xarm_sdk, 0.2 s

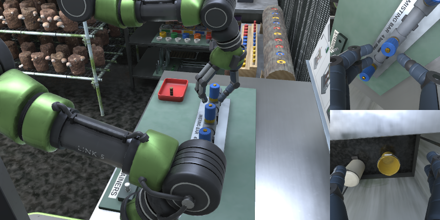R 625 -271 88, 0 0 -100, 100 0 0, 126, tips 0 -75 146, 12 74 147, -12 74 147. L 686 164 155, -27 -14 -95, 83 46 -31, 38, tips 0 28 146, 12 -27 147, -12 -27 147. Base. Camera 728 -549 617, -20 79 -58, 98 21 -4
right.set_servo_cartesian([624.6, -270.8, 87.9, -179.9, 0.0, 90.0])
right.set_gripper_position(850)
right.move_thumb(0.0, -74.9, 145.6)
right.move_index(11.5, 73.6, 146.7)
right.move_middle(-11.5, 73.6, 146.7)
left.set_servo_cartesian([686.4, 163.9, 155.0, -162.2, -0.3, 119.1])
left.set_gripper_position(259)
left.move_thumb(0.0, 28.4, 145.6)
left.move_index(11.5, -27.3, 146.6)
left.move_middle(-11.5, -27.0, 146.8)
base.move(0.0, 0.0, 0.0)

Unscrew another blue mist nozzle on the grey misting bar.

right.set_servo_cartesian([624.5, -271.0, 87.8, -179.9, 0.0, 90.0])
left.set_servo_cartesian([685.3, 164.7, 135.0, -162.2, -0.3, 119.1])
left.set_gripper_position(260)
left.move_thumb(0.0, 28.4, 145.4)
left.move_index(11.5, -27.7, 146.7)
left.move_middle(-11.5, -27.1, 147.1)
